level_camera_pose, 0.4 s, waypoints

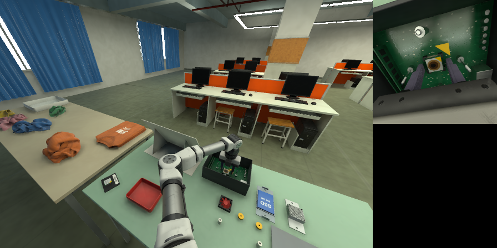R 249 633 515, 0 100 0, 88 0 -47, 50. Base. Camera 670, 0 51 86, 100 0 0
R562658379500600500588500453050 B500500500

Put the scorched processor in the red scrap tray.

R562659379500600500588500453042
